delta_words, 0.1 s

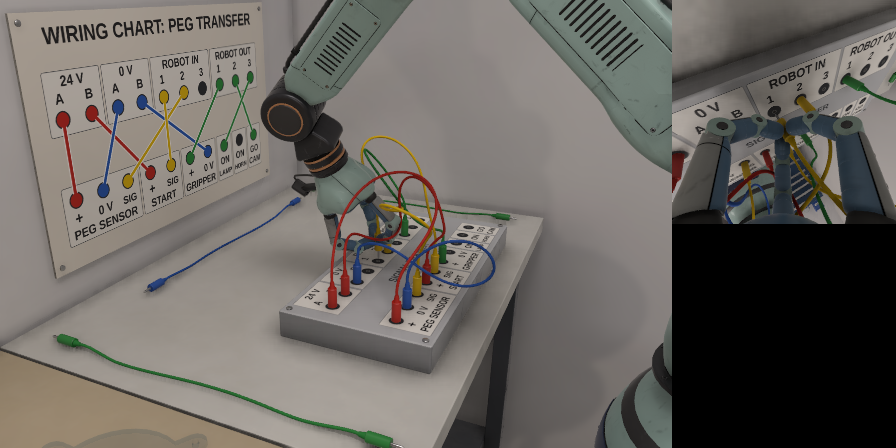R 61 364 873, 47 86 18, 81 -50 31, 7, tips 0 -9 131, 12 4 133, -12 5 133. Base. Camera 436, 0 36 93, 100 1 0

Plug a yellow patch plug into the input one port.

R down 3 ccw 1 tipleft 1 close 7t500502499i492497495m509496494 B500500500
